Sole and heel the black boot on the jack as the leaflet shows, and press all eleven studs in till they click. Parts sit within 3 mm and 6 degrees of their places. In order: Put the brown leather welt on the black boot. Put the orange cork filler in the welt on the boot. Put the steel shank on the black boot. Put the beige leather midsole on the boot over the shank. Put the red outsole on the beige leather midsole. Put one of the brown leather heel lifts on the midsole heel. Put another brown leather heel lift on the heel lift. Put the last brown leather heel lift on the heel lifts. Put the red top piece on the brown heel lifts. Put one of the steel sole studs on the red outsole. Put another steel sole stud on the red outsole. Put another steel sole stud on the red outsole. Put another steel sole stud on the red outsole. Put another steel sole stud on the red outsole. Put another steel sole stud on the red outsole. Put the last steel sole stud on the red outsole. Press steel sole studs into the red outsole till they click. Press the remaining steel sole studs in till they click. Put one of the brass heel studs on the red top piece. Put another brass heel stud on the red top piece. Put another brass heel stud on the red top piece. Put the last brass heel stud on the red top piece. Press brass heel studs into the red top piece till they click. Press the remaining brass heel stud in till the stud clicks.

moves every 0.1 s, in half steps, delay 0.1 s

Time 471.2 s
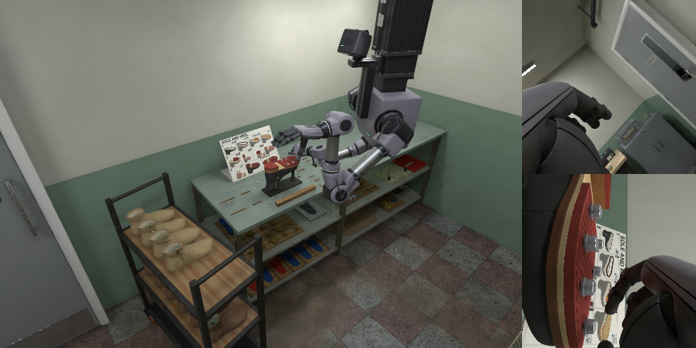C533 R547757711484552584403475497015t515525608i523567610m505543574r489540566l473538559e657722681 L519643508439575474576564508096t515512623i526395624m505394625r484394622l460398603e572701524

R506474511
hold
hold
R500500500
hold
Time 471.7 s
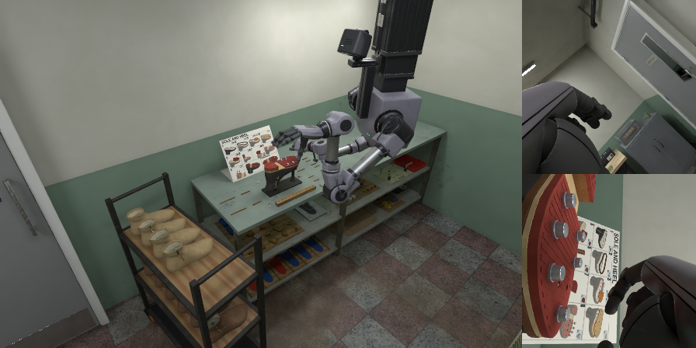C533 R548751713484552584403475497015t515525608i523567610m505543574r489540566l473538559e659720685 L519643508439575474576564508096t515512623i526395624m505394625r484394622l460398603e572701524

R499500506500500493500
R500500513498498484500
R498496524498496474500
R498496534498496464500
R496496541498496454500
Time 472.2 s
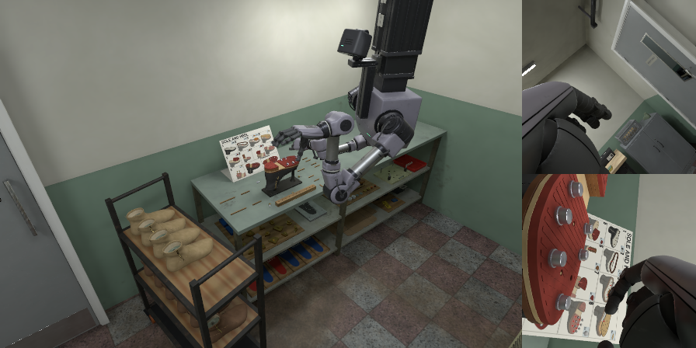C533 R549751717490555583401489495015t515525608i523567610m505543574r489540566l473538559e658720688 L519643509439575474576564508096t515512623i526395624m505394625r484394622l460398603e572701524

R496496544496494445500
R496496541496494448500
R498498537496494452500
R499498528497496462500
R498498524498498471500
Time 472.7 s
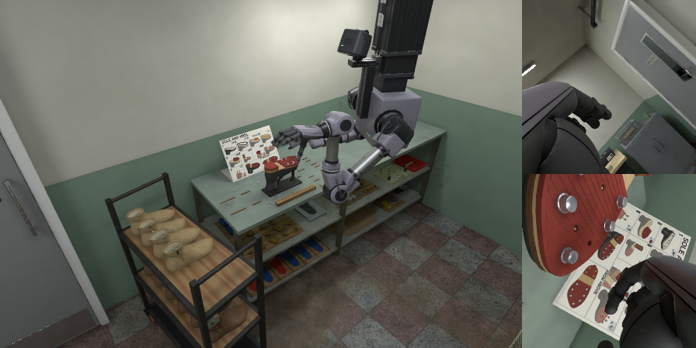C533 R549751728511558581406533489015t515525608i523567610m505543574r489540566l473538559e644716705 L519643509439575474576564508096t515512623i526395624m505394625r484394622l460398603e572701524

R498498514498500481500
R499500506
hold
hold
hold
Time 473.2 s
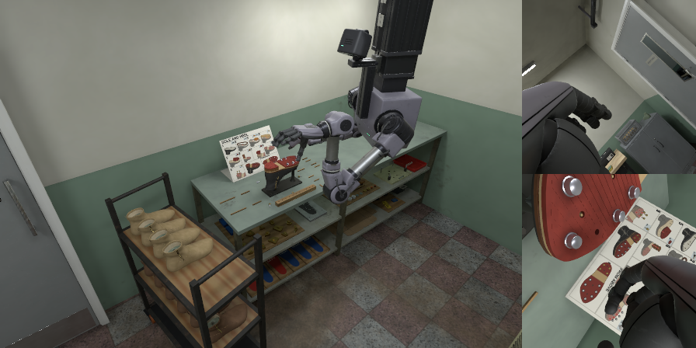C533 R549751730516557581409541489015t515525608i523567610m505543574r489540566l473538559e641715707 L519643509439575474576564508096t515512623i526395624m505394625r484394622l460398603e572701524

B502500500
B508501500
B517503500
B526504500
B534506500
B541507499
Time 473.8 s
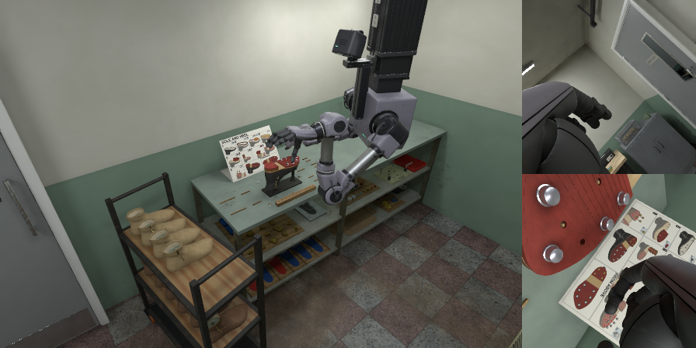C533 R541751728516557581409541489015t515525608i523567610m505543574r489540566l473538559e635715706 L511643507439575474576564508096t515512623i526395624m505394625r484394622l460398603e566701523

B549508499
B555508499
B561509500
B565510500
B569511500
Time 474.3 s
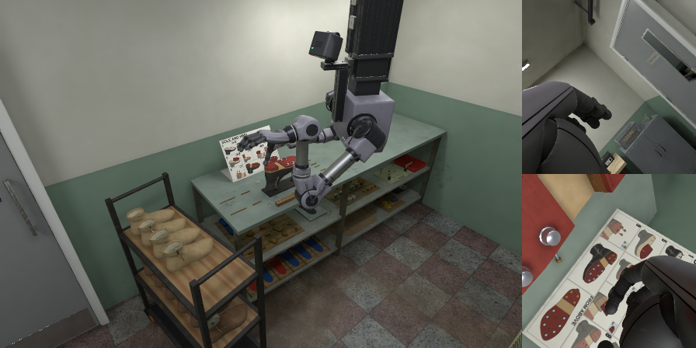C533 R511751720516557581409541489015t515525608i523567610m505543574r489540566l473538559e603715698 L481643499439575474576564508096t515512623i526395624m505394625r484394622l460398603e534701515

B570512499
B573512499
B575512499
B574511499
B571511499
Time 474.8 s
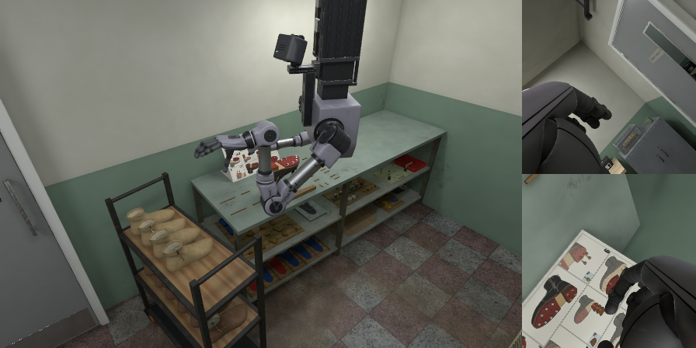C533 R474751711516557581409541489015t515525608i523567610m505543574r489540566l473538559e567715689 L443642491439575474576564508096t515512623i526395624m505394625r484394622l460398603e497701506

B570511499
B567511500
B563510500
B557509500
B551508499
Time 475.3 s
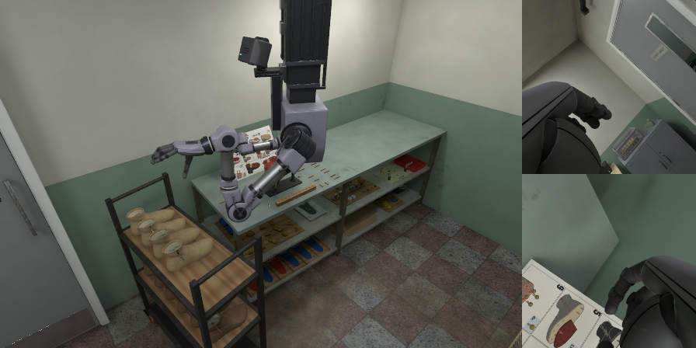C533 R442751703516557581409541489015t515525608i523567610m505543574r489540566l473538559e534715681 L411642483439575474576564508096t515512623i526395624m505394625r484394622l460398603e464701498

B545507499
B537506500
B529505500
B520503500
B512502500
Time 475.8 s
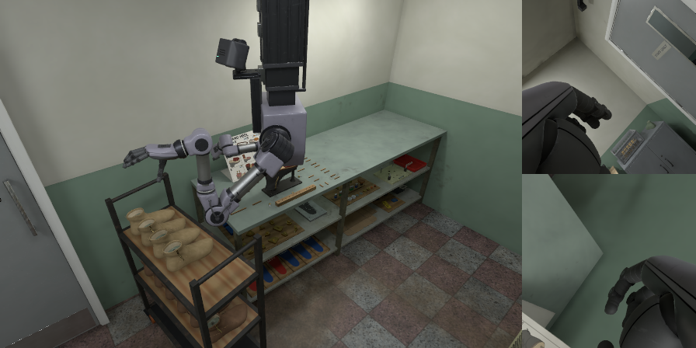C533 R425751699516557581409541490015t515525608i523567610m505543574r489540566l473538559e519715677 L394642479439575474576564507096t515512623i526395624m505394625r484394622l460398603e449701494

hold
hold
hold
hold
hold
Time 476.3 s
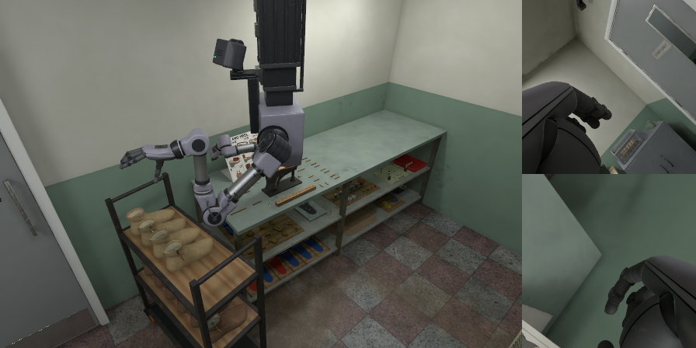C533 R424751699516557581409541490015t515525608i523567610m505543574r489540566l473538559e516715676 L392643478439575474576564507096t515512623i526395624m505394625r484394622l460398603e446701493

hold
R517510489495494496500
R534522479487486492500
R556536468479476486500
R567544462473470485500
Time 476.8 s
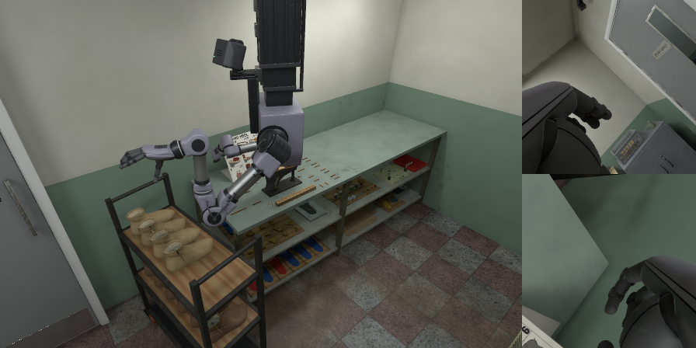C533 R428754696513561578412543481015t515525608i523567610m505543574r489540566l473538559e519713678 L392643478439575475576564507096t515512623i526395624m505394625r484394622l460398603e446701493

R582554455467462480500
R589562455462458476500
R593570460458454474500
R590574469455454474500
R582574485454454472500
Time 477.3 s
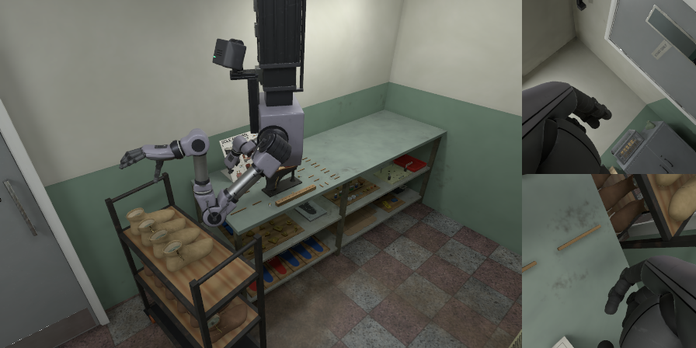C533 R449770685502580560435546440015t515525608i523567610m505543574r489540566l473538559e530688696 L392643478439575475576564507096t515512623i526395624m505394625r484394622l460398603e446701493

R570572502457454473500
R553564517459460476500
R543558527464464479500
R535552536468466481500
R534558542466462478500
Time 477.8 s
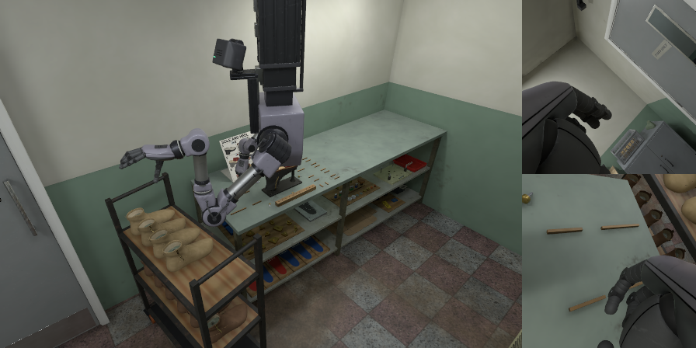C533 R465787687504595531471531409015t515525608i523567610m505543574r489540566l473538559e520672707 L392643478439575474576564507096t515512623i526395624m505394625r484394622l460398603e446701493

R531560544463462478500
R523552540465466481500
R518546537469470483500
R513534530479476486500
R508522517487484490500
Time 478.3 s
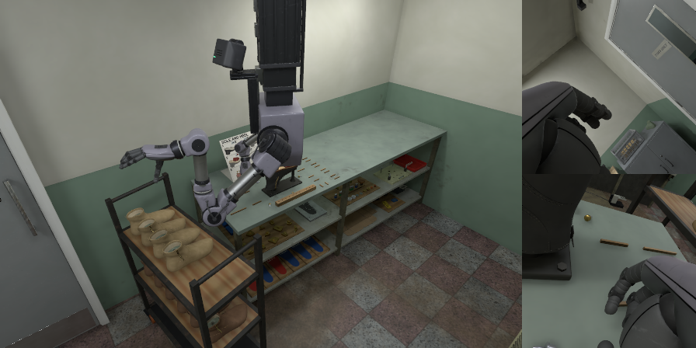C533 R472801696514599506503506400015t515525608i523567610m505543574r489540566l473538559e515693698 L392643478439575474576564507096t515512623i526395624m505394625r484394622l460398603e446701493

R506512511494492495500
hold
R500500500
hold
R500500500502500499500
